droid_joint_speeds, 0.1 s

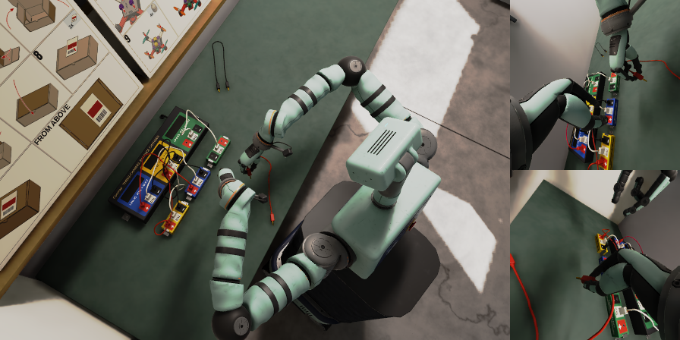R joints 114 33 -83 96 114 -51 32, 436 141 115, -13 4 -99, 30 95 0, 0, tips 14 32 104, 13 51 105, 6 37 53. L joints 94 106 -55 133 122 -76 46, 426 261 213, 4 8 -100, -87 50 0, 10, tips 12 -24 104, 12 -56 106, 6 -37 62. Torso joints 172. Base. Camera 156 547 1333, 20 -32 -93, -72 -69 8

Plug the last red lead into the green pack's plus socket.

[-0.07, -0.02, 0.10, -0.24, 0.02, -0.28, -0.78, 1.00, 0.000, 0.021, -0.010, 0.011, -0.020, -0.010, 0.000, 0.000, 0.000, 0.00, 0.00, 0.00, 0.00, 0.00, 0.00, 0.00, 0.88, 0.000, 0.000, 0.000, 0.000, 0.000, 0.000, 0.000, 0.000, 0.000, 0.000, 0.000, 0.000, 0.00]
